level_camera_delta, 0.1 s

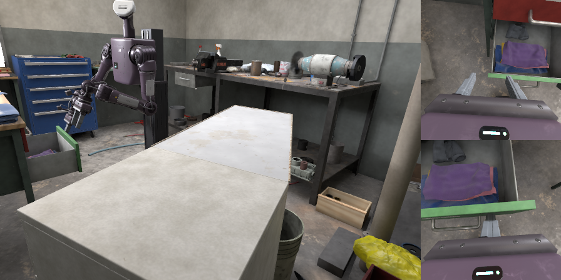R -885 559 1549, -35 88 -31, -67 0 74, 0. L -686 416 1310, -32 90 -29, -67 0 74, 68. Base. Camera 1160, 1 34 94, 100 -4 0

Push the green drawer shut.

R483500485496500504502 L500500500 B500500500
